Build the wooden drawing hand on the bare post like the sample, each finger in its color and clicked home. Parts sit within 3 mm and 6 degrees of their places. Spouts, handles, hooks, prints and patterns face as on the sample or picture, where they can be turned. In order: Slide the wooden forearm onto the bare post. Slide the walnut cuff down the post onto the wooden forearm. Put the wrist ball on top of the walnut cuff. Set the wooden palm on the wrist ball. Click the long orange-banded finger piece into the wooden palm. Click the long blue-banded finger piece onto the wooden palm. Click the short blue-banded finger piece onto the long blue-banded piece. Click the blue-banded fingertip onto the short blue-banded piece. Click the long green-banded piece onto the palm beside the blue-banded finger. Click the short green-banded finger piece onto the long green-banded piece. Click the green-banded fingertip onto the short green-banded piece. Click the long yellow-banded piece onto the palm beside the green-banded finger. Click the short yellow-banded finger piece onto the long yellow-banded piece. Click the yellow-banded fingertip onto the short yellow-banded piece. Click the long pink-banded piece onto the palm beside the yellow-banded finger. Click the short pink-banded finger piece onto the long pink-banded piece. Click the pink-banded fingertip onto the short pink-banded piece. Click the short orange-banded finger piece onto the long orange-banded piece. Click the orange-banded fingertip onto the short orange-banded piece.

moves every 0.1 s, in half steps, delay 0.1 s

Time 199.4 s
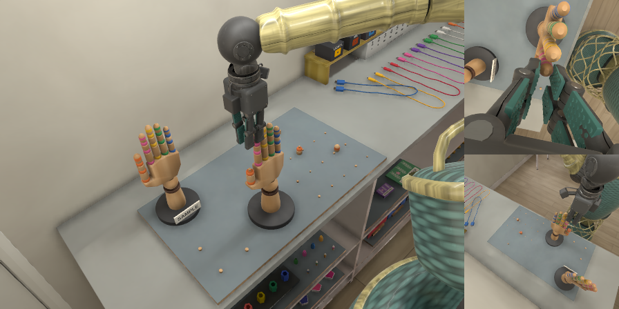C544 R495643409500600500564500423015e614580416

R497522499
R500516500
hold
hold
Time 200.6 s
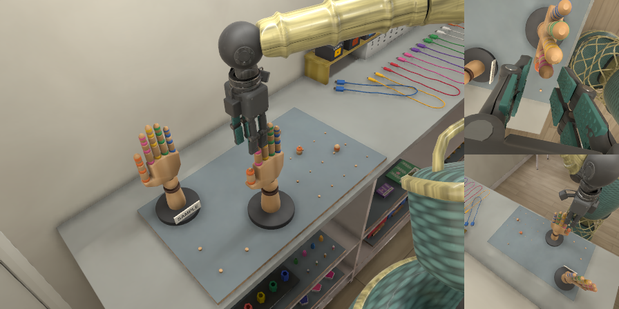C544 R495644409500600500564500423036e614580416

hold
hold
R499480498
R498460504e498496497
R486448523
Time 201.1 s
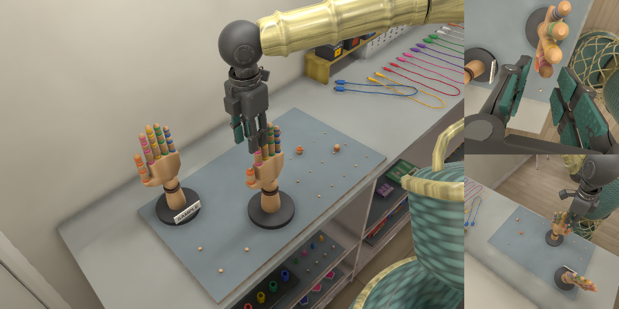C544 R495641409500600500564500423036e614580416

R475454548
R483482573
R501512591
R517538595e514538538
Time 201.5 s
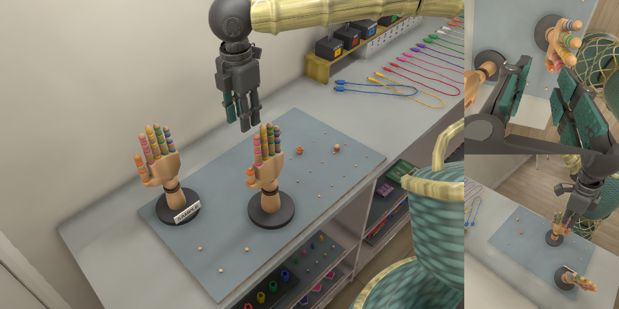C544 R492635421500600500564500423036e612582418

R525554588500500500500
R529564578
R533568574
R537570569
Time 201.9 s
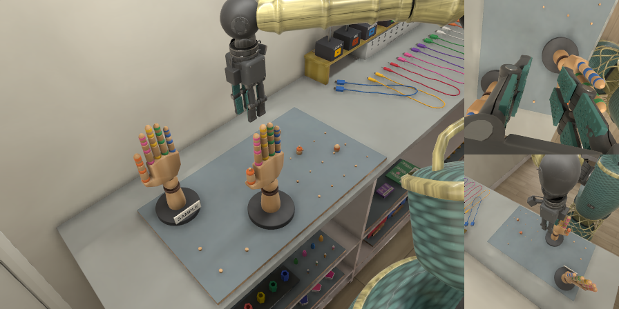C544 R497647440500600500564499424036e617590426

R539574568e533544531
R538574563e533546531
R540578558e531542528
R540578555e533540524
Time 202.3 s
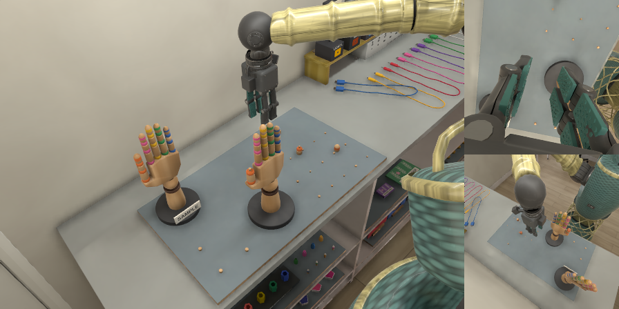C544 R506663455500600500564500424036e624600433

R543580551e532542523
R543582549e533542520
R546584545e533542520
R546584538e536542518
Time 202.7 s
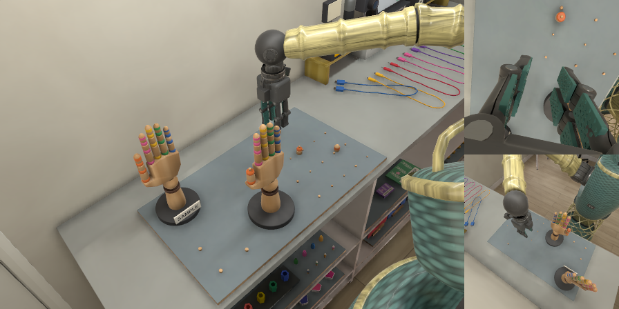C544 R515681466500600500564500424036e631609438

R546586530e535542516
R547586520e538540512
R546580510e536536509
R535558500e531526505
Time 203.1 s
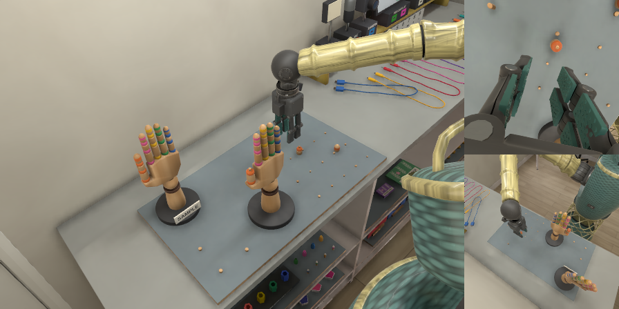C544 R525700472500600500564500424036e639618441

R523536495
R509514495
R501504497
hold
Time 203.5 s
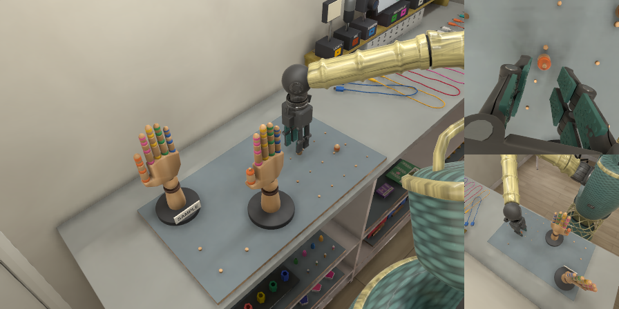C544 R529707471500600500565500424036e641620441

hold
R499508498
R496518498
R496526498
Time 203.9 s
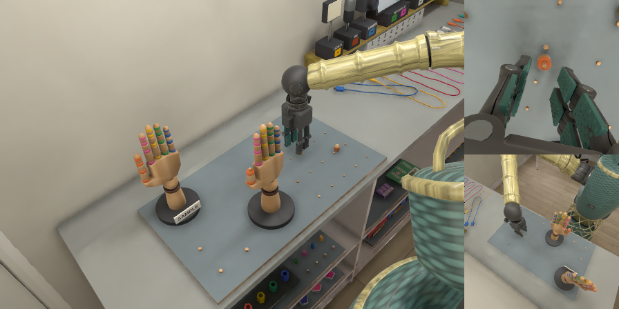C544 R529709471500600500564500424036e641620441

R498530497
R499528498
R499520498
R499510498
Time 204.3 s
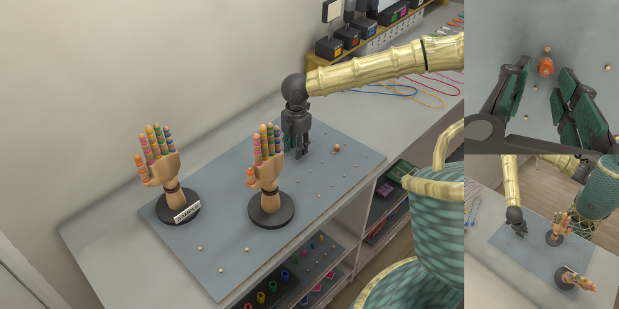C544 R529715471500600500564500423036e640622442

hold
R500498500
R500498500500500500464
hold
R500498500
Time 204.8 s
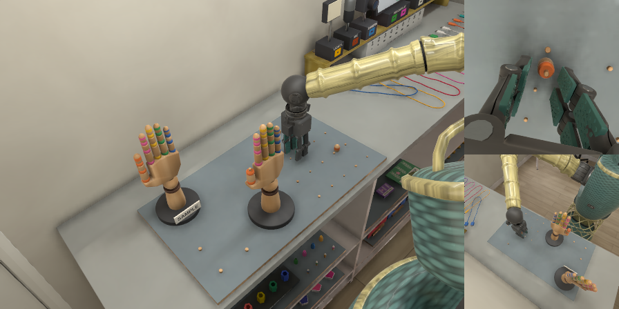C544 R529715471500600500564500424030e640622442

hold
R499498498
hold
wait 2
R500482500e503500498
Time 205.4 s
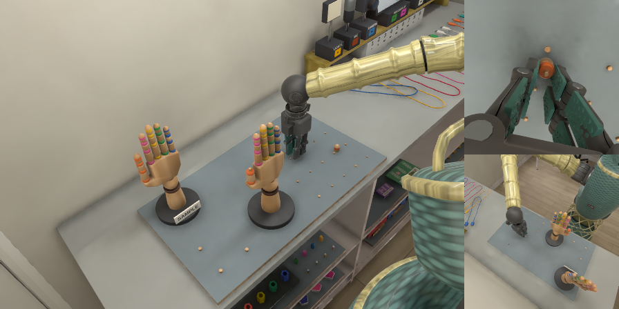C544 R529715471500600500564500423018e640622442

R497462499e506492494
R485438490e497478490
R471424480e484466489
R454420467e469460488
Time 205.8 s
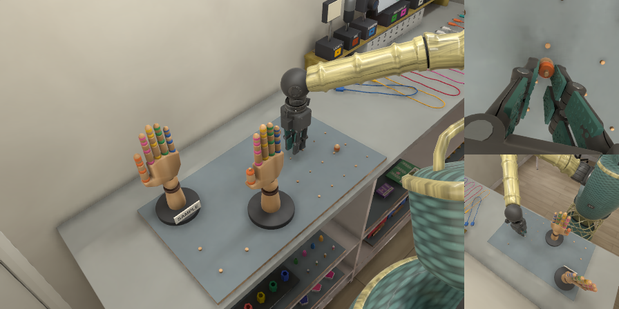C544 R527705470500600500564500423018e639618440

R441420456e455456487
R433428451e448456487
R430432446e443456487
R430436442e442458486
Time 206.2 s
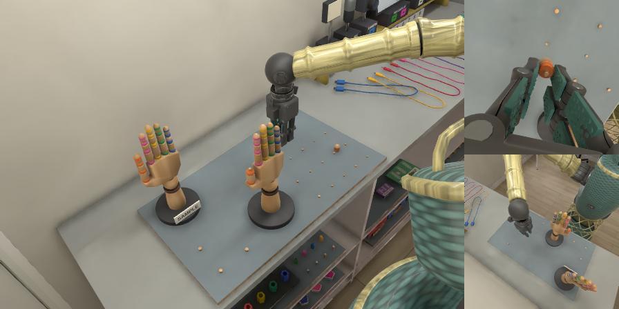C544 R514688460500600500564500424018e628608437

R429440440e441460484
R430442437e440462482
R430444435e442462481
R433446431e443462479
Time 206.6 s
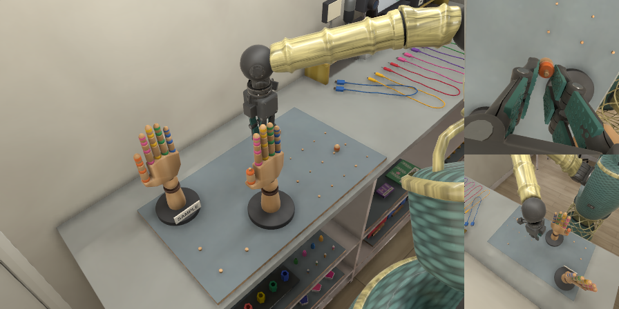C544 R499675447500600500564500423018e615599433

R438448428e445464475
R442448423e448464473
R448450417e452464471
R460454410e463464469
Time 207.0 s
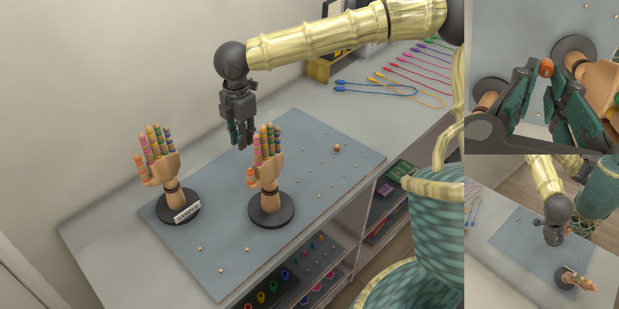C544 R486664431500600500564500423018e603591427

R476460407e478466467
R506468410e505470469
R531480416e528476476
R539492441e534486487
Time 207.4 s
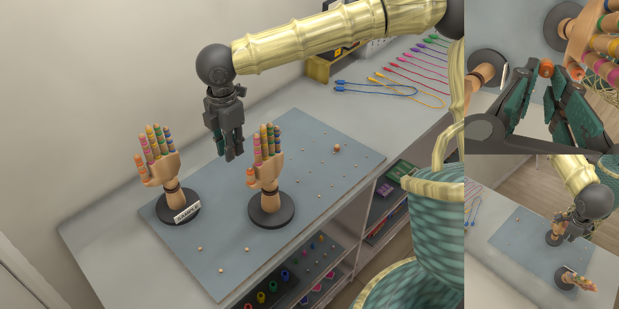C544 R484656411500600501564500423018e603584420

R534500468
R519502489
hold
hold
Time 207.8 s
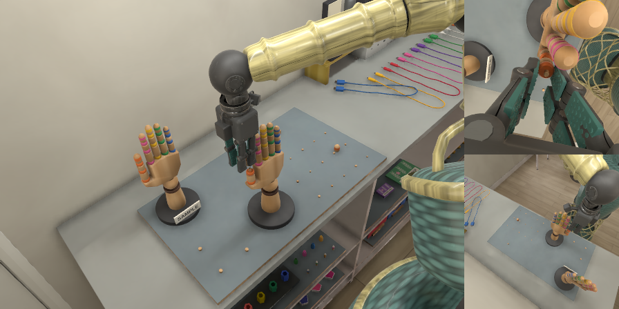C544 R490656405500600500564500423018e607583420

hold
R501504497
R501510497
R499512498
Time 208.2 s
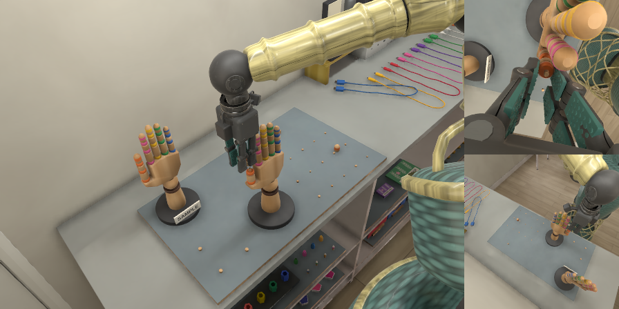C544 R490656404500600500564500423018e607583420

R499512498
R500514500
R500514500
R499516498
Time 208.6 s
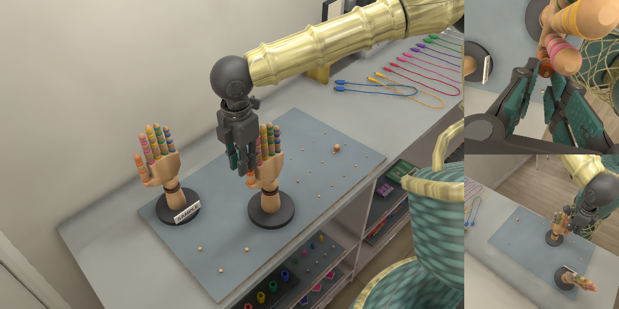C544 R490659404500600500564500423018e606584420

R499518498
R499518498
R500520500
hold
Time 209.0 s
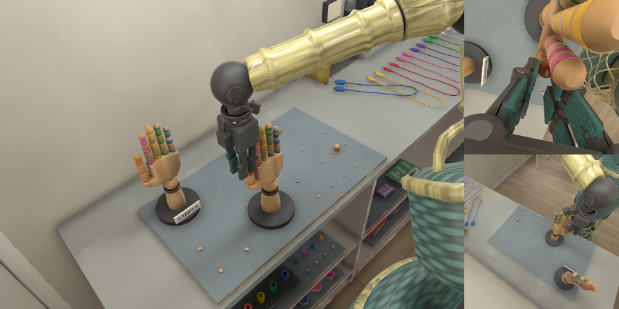C544 R489662404500600501564500423018e605583420

R501518502
hold
hold
R502508503
R503500505498500501518
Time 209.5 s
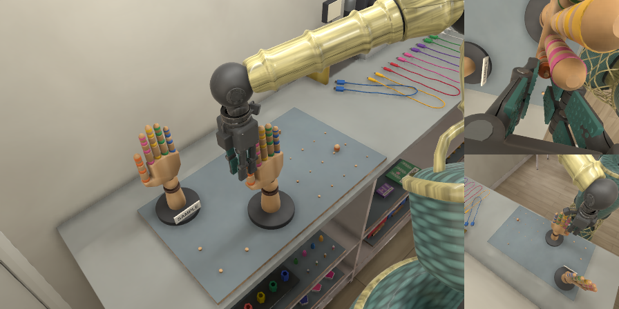C544 R489662404500600501564500423018e606583420

hold
hold
R499498498
hold
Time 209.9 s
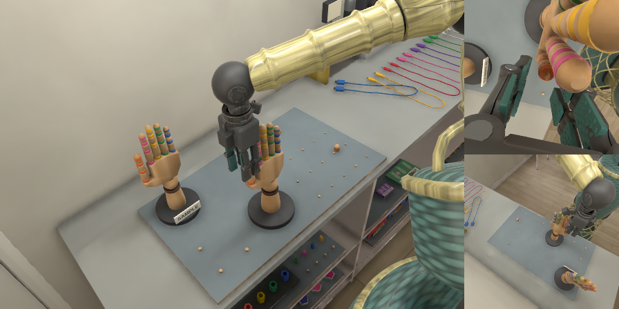C544 R490662405500600500564500423036e606584420

hold
hold
R500480500e503500501
R497460502e502496496
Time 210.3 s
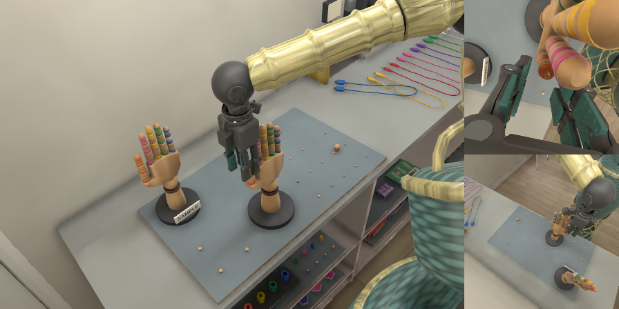C544 R490660405500600500564500423037e607584420

R474452518e481494495
R454454540e462500499
R464470568e476510510
R500486589e505520520
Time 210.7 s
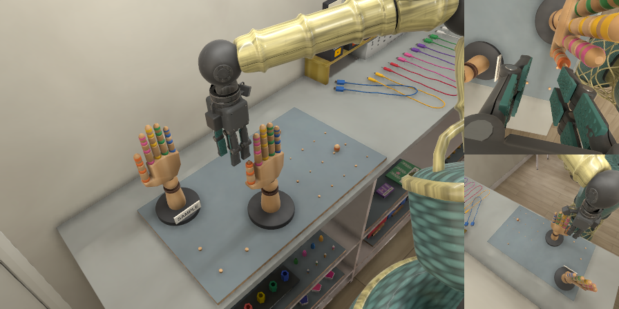C544 R483651413500600500564500423036e602584421

R539506591e537528527
R561526585e561532528
R572538573e572534527
R579540565e574534523
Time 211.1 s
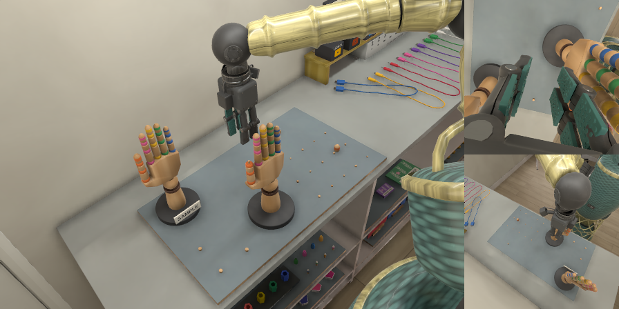C544 R494655432500600500564500423036e614591427

R581544561e575536520
R580546559e576538517
R581550554e575542516
R582550551e575544513
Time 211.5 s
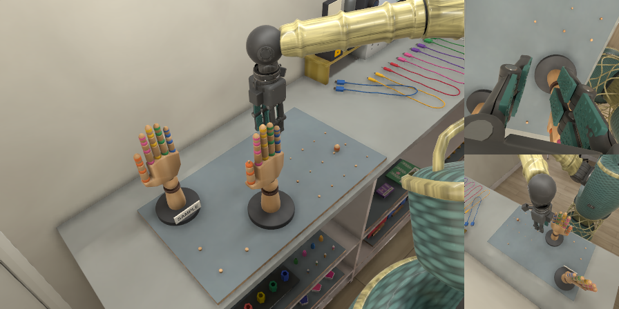C544 R512666444499600500564500423036e631599431

R581552549e573544509
R581554549e572546508
R582556546e570548504
R582558544e571550502
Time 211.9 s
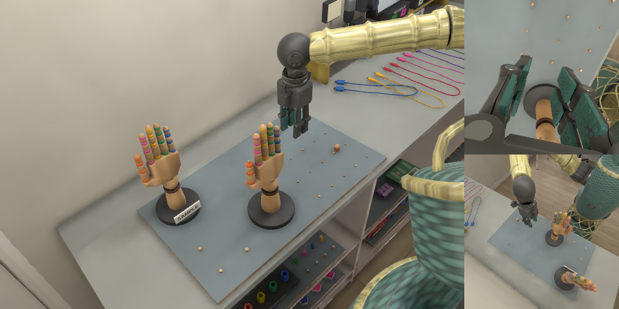C544 R530678455499600500564500423036e647610433

R580558543e568552501
R580560543e564552498
R579566541e563554497
R576568536e561558496
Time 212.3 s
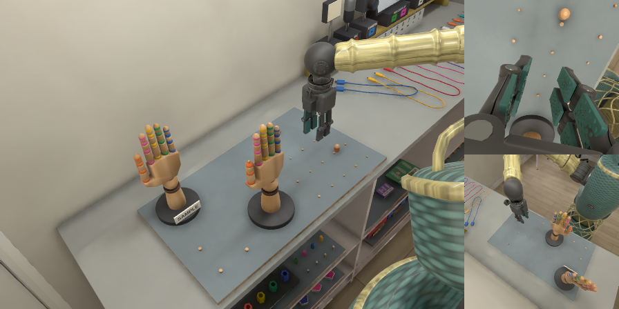C544 R547691465499600500564500423036e662622432

R568572531
R559572528
R536558518
R517540509
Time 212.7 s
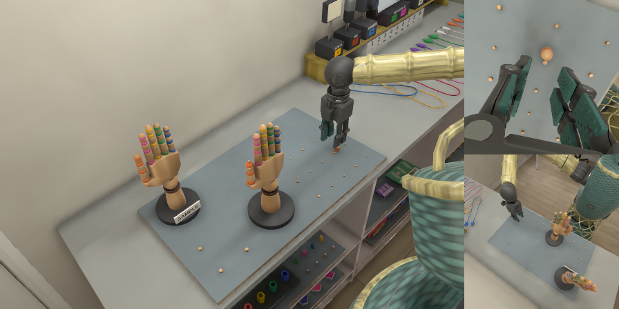C544 R560706471499600499564500423036e672632432

R505518501
hold
R499498498
hold
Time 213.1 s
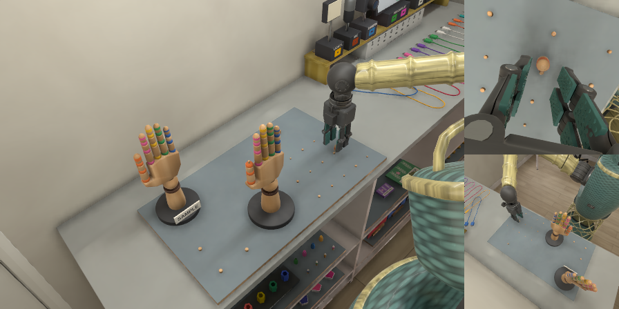C544 R560709471500600500564500423036e672633432

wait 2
R496516498
R493532497e492510510
R493536497e492512510
R497530499500500500464e495512508
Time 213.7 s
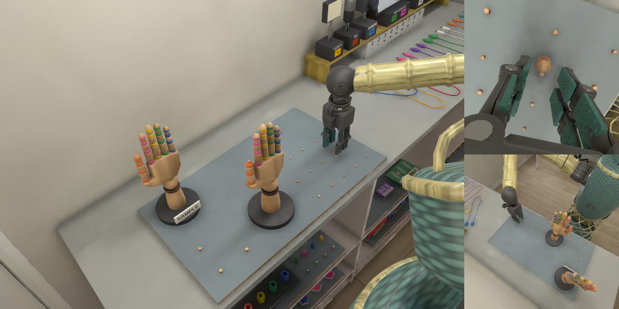C544 R559713471500600500564500424036e671634433

R499516498
hold
hold
hold
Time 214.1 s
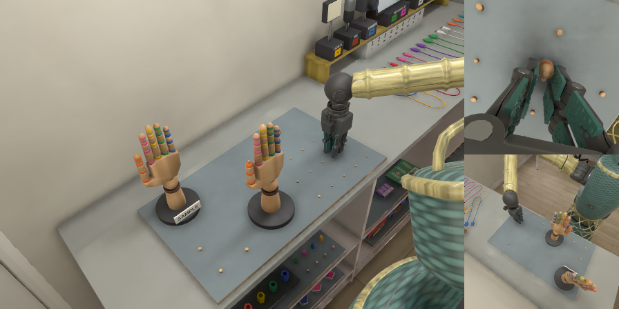C544 R559716471500600500564500423017e671635434

hold
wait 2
R499482498
R496462498
R483438491
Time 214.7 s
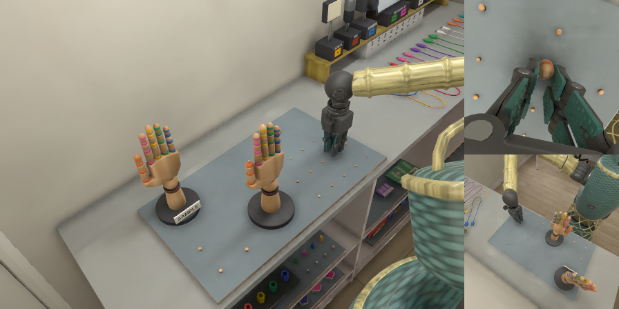C544 R559712471500600500564500423017e671634433

R467426485
R447424474e460454503
R430428465e446450507
R422434460e437446508
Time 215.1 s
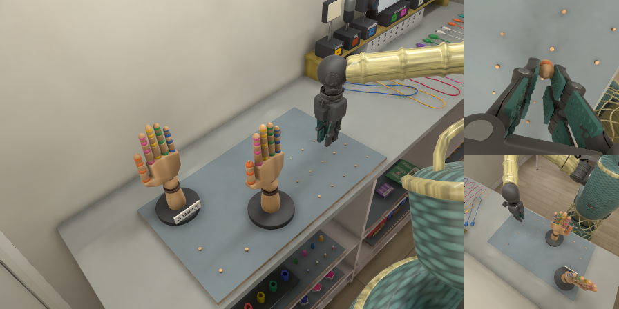C544 R549697465500600500564500423017e663624433

R419438458e433446505
R418442456e432448504
R417446455e431450502
R417446452e430452500
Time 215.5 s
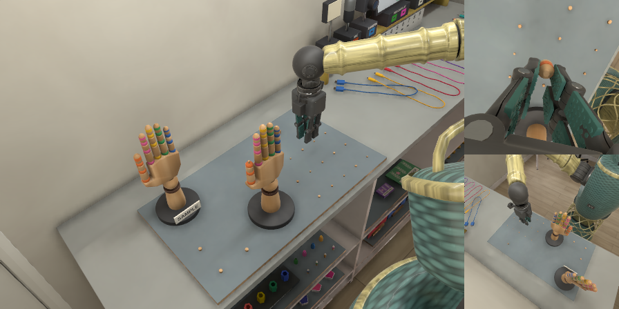C544 R531684456500600500564500423017e648612434

R416450450e428454497
R416452450e427454495
R416452450e426456493
R419452446e426458489
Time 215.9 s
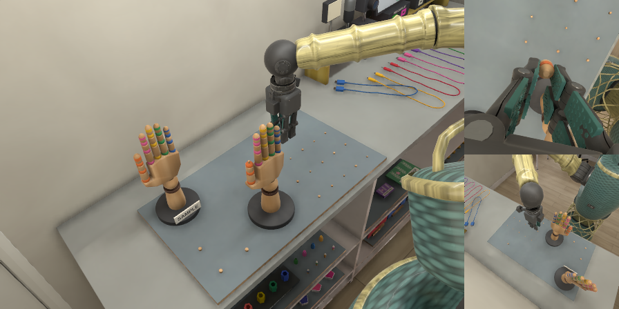C544 R513673445500600500564500423017e631602433

R419454444e426462486
R421454443e427464483
R422454440e428464481
R424456436e429466480
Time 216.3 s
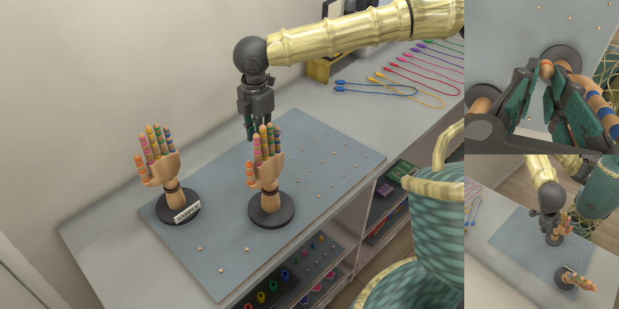C544 R496663433500600500564500423017e614593429

R429456433e433466475
R438456425e443466471
R455458417e455468469
R489468416e490472471
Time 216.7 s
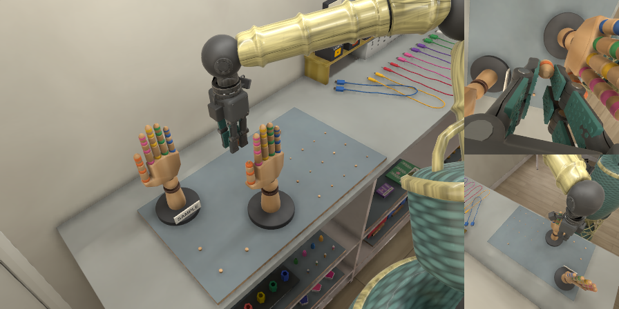C544 R483653417500600500564500423017e602586422

R523480423e521476476
R539488448e534486487
R536498474e533496496
R520502490
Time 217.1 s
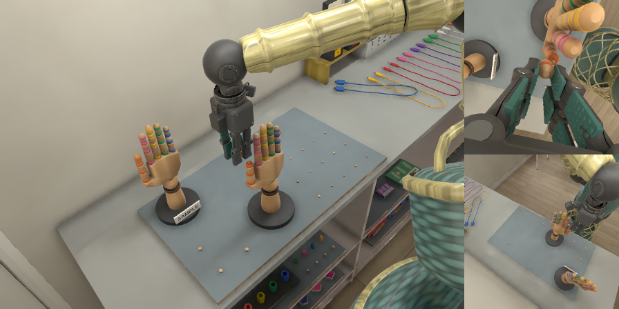C544 R489651405500600500564500423017e607582419

hold
hold
hold
R500506500
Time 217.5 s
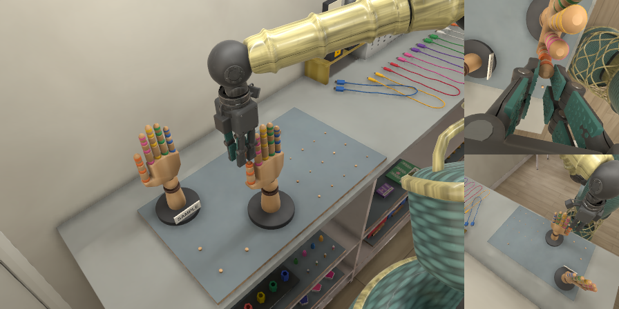C544 R489651404500600500564500423017e608582419

R500510500
R500512500
R500514500
R499514498
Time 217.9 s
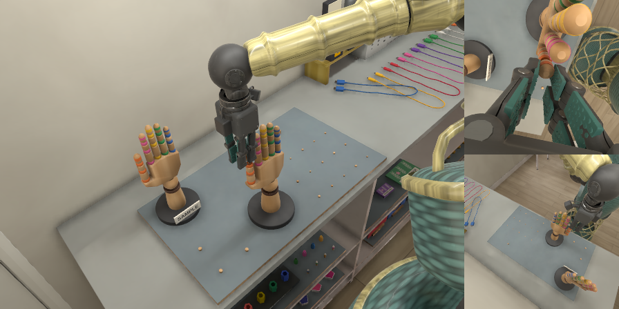C544 R490653404500600500564500423017e607583419

R497514499
R497516499
R499518498
R500524500
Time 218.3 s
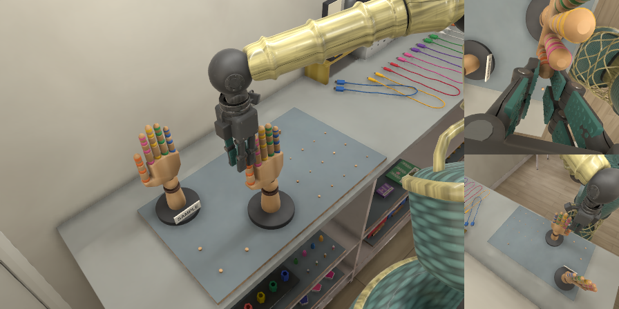C544 R489655404500600500564500423017e607582419

R500528500
R500520500
R500518500
hold
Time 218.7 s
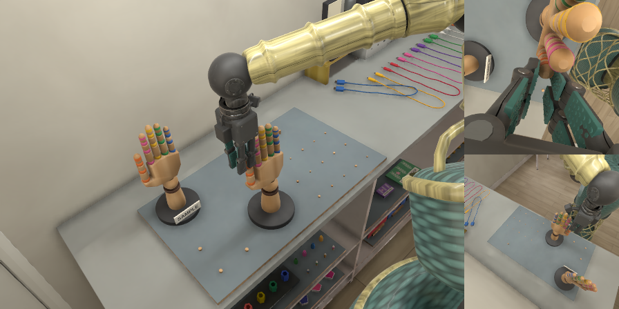C544 R489656404500600501564500423017e606582419

hold
R502508503
R503500505498500501519e508510509
hold
R503500501
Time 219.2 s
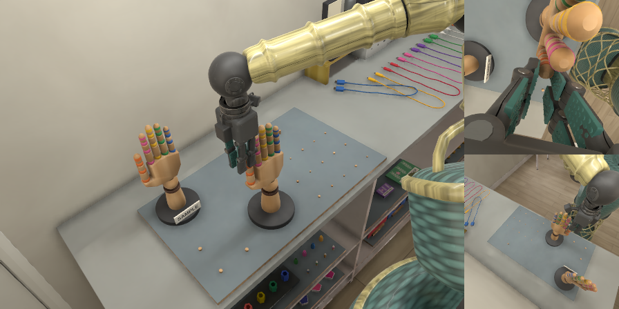C544 R489656404500600500564500423027e607584420

R501498497
hold
hold
hold
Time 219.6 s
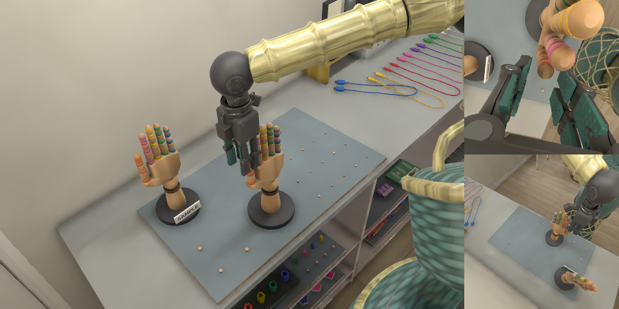C544 R490656404500600500564500423036e607584420

hold
R500480500
R499458498
R491440489
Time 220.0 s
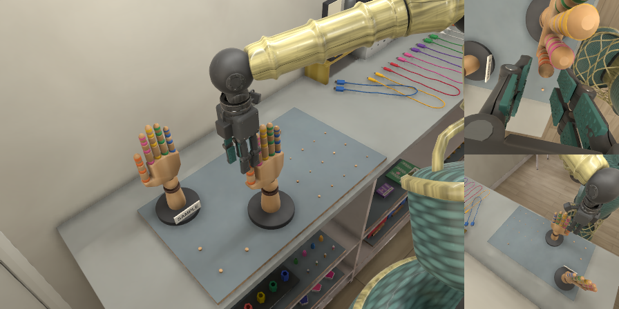C544 R490652404500600500564500423036e608582419

R481430476
R469426460e471474471
R458428446e460474468
R453442442e451472464
